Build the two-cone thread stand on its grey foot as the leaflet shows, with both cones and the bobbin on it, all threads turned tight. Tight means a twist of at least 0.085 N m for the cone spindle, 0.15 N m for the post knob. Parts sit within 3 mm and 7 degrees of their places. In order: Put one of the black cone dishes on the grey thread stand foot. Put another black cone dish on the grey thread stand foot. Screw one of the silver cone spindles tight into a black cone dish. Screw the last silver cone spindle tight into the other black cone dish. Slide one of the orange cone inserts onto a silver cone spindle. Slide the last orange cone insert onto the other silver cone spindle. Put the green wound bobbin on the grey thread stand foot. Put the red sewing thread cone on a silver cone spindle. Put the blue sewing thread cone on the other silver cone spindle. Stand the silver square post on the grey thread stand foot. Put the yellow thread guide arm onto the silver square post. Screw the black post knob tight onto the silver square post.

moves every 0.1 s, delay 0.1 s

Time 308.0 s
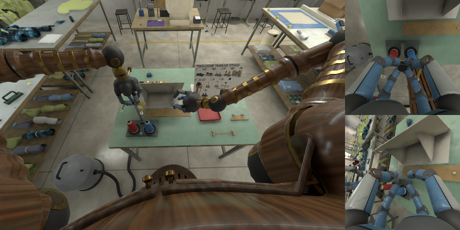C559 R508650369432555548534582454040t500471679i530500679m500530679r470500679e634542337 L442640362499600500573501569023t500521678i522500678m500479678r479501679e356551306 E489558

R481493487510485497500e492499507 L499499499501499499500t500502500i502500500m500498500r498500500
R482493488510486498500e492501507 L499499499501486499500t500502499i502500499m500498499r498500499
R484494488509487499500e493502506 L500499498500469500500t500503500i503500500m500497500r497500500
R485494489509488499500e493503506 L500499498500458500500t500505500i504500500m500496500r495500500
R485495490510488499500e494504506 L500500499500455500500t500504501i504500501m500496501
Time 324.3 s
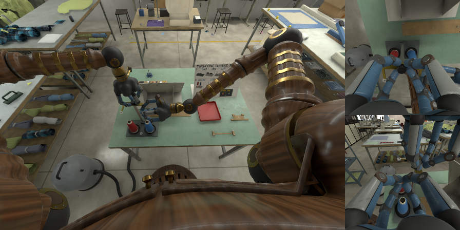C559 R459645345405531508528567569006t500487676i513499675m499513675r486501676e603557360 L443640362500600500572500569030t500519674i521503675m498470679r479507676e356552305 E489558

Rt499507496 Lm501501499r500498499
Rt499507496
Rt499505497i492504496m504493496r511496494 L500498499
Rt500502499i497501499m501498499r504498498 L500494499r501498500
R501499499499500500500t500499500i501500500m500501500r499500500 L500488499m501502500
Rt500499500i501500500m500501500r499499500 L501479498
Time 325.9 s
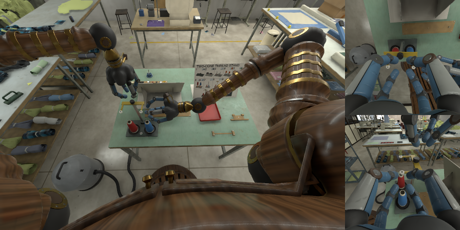C559 R470642344405531508528567568038t500471679i529500678m500529679r471500678e616554353 L442621362500600500572500569038t500529679i528500679m499471679r472500679e356542303 E489558

hold
hold
L500502499500498500500t500501500i501500500m501499500r499500500
L499505498500495500500
L498508498500490500500
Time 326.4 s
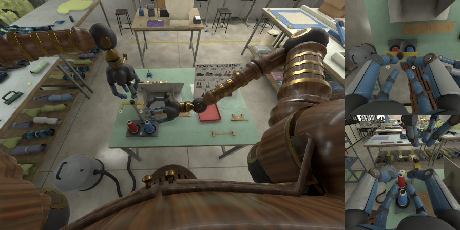C559 R470641344405531508527567568039t500471679i530500679m500529679r471500679e617554353 L442622362500600500571500571038t500529679i529500679m500471679r471500678e356542303 E489558

L498512498500487500500e500504501
L498514498500485500500e500504501
L498514499500485500500e500507502
L498515499500487500500e500507502
L498516498500489500500e500508502
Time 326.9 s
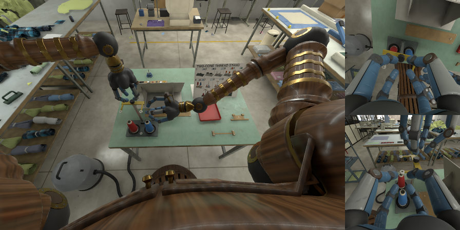C559 R470641344405531508528567568039t500471679i530500679m500529679r471500679e617554353 L441629361500600500550500587040t500529679i529500679m500470679r471500679e356544303 E489558

L499516498501492500500
L499515498501495500500
L499513498
L500510499500499500500t500497500i498500500m500503500r502500500
L500507499t500492500i492500500m500509500r508500500
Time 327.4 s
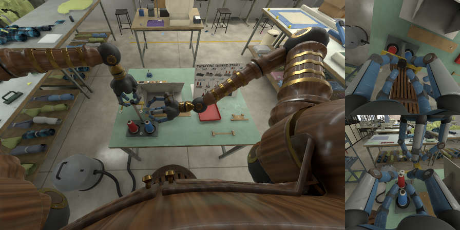C559 R470641344405531508528567568039t500471679i530500679m500529679r471500679e617554353 L441638361500600500540500592040t500529679i529500679m500470679r471500679e355549304 E489558

L500504499t500488500i488500500m500512500r511500500
Lt500490500i489500500m500508500r511500500
L501500499t500497498i495500497m500505497r504500498
Lt500496496i492500494m500510494r507500495
Lt500493495i489500493m500514492r510500493
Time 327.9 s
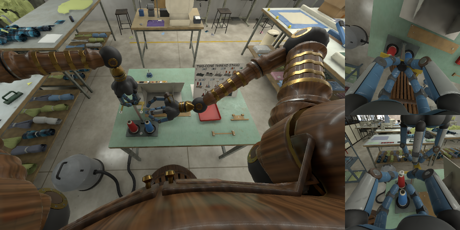C559 R470641344405531508527567568039t500471679i530500679m500529679r471500679e617554353 L441640361500600500540500592024t500521679i522500679m500478680r479500679e355550304 E489558

L504499499t500495497i493500496m500508495r506500496
L507498500i494500497m501507496r505500497
L506499500
hold
hold
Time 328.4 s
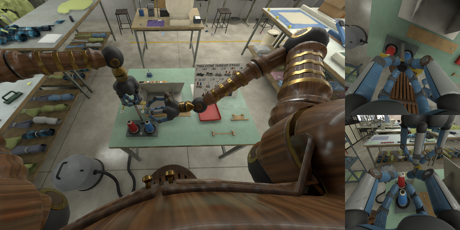C559 R470641344405531508527568568039t500471679i530500679m500529679r471500679e617554353 L443640361500600500540500592023t500521678i521500678m500479678r479500678e357550305 E489558

hold
L500498498500499500500
hold
L500498499500498500500
hold
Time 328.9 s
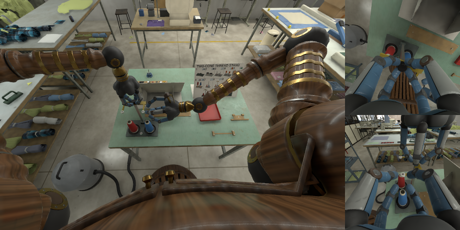C559 R470641344405531508527567568039t500471679i530500679m500529679r471500679e617554353 L443640361500600500539500592023t500521678i521500678m500479678r479500678e357550305 E489558

hold
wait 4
L501499499500501500500
L501499499500502500500
L500498498501502500500
L500498498
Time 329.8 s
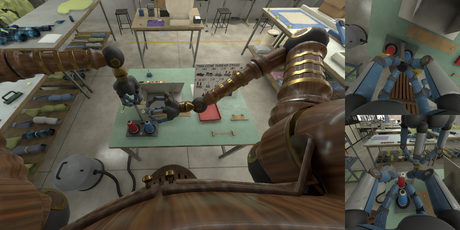C559 R470641344405531508527568568039t500471679i530500679m500529679r471500679e617554353 L443640361500600500540500592023t500521678i521500678m500479678r479500678e357550305 E489558

L500499499500501500500
L501499499
Le502498502
hold
hold
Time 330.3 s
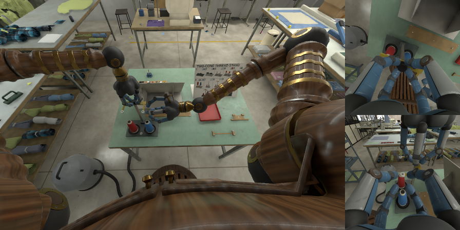C559 R470641344405531508527568568039t500471679i530500679m500529679r471500679e617554353 L443640361500600500540500591023t500521678i521500678m500479678r479500678e357549306 E489558

Li494501497m502507497r505499498
hold
hold
hold
hold
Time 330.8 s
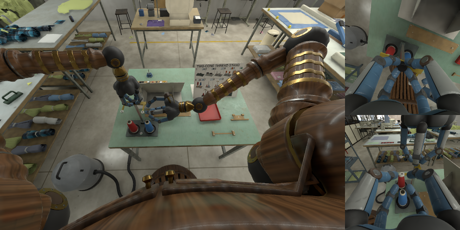C559 R470641344405531508527567568039t500471679i530500679m500529679r471500679e617554353 L443640361500600500540500591023t500521678i522501678m501478679r479500678e357549306 E489558

Lt500498499i497500499m500504499r503500499
L500499499500501500500t500499500i499500500m499500500r500501500
Lt500501500i501500500m500499500r499500500
L500498499t500502500i502500500m500498500r498500500
L500493499t500502499i502500499m501498499r498500499
L500487498500499500500t500503500i503500500m500497500r497500500
L500480498t500505500i504500500m500495500r496500500
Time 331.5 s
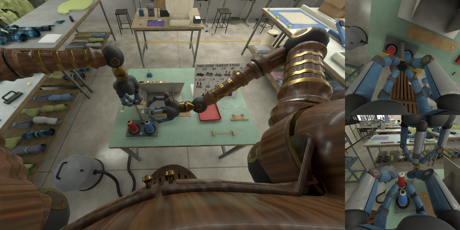C559 R470641344405531508527568568039t500471679i530500679m500529679r471500679e617554353 L443638361500600500541500591028t500524678i524501678m501476679r477500678e357548305 E489558

L500474499i504500501r496500501e500487498
L500472499e501484498
L500475499r498500500e501487498
L500480499e501492499
L500485499r499500500e501495500
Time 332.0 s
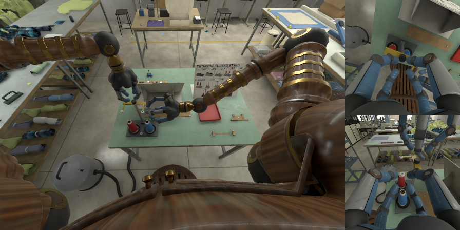C559 R470641344405531508527568568039t500471679i530500679m500529679r471500679e617554353 L443624361500600500541500591037t500528678i528501679m501472679r472500678e357541303 E489558

L500491499i501499500e501498501
L500495499e501499501
hold
L500498499
hold
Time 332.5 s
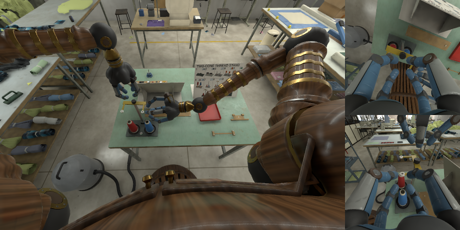C559 R470641344405531508527568568039t500471679i530500679m500529679r471500679e617554353 L443621361500600500541500591037t500528678i529500679m501472679r472500678e357539303 E489558

hold
hold
R506499504501502498500t500494500i505500500m500506500r494500500 L492500499503499501500t500506500i506500500m499494500r494500500
R514499509503505495500t500489500i511500500m500511500r488500500 L482500498505498503500t500512500i511500500m499488500r488500500
R523499516506509492500t500486500i514500500m500515500r485500500e496467497 L468502497508498505500t500516500i515500500m500484500r484500500e486492479
